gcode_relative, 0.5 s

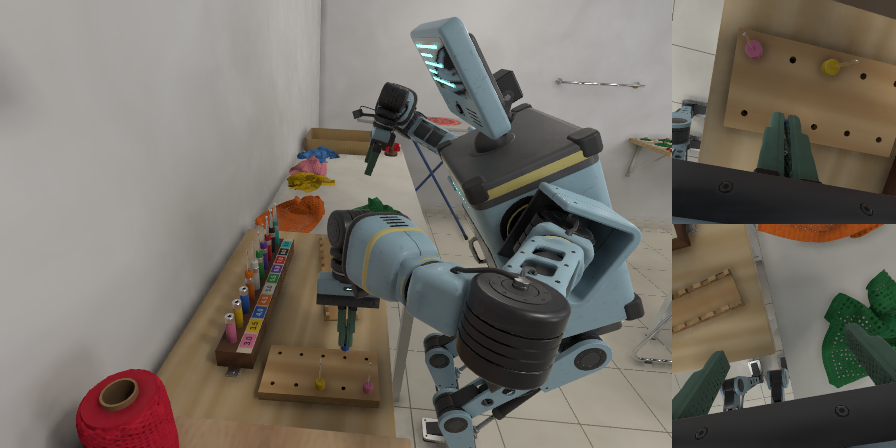R 396 -249 227, 26 0 -97, 0 -100 0, 110. L 429 332 73, -1 27 -96, 100 1 0, 3. Base. Camera 429 841 567, 5 -89 -45, -100 -8 4

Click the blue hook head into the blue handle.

T2 G91 G1 X57.2 Y-23.7 Z77.1 A0.0 B0.1 C-33.6 S0.3
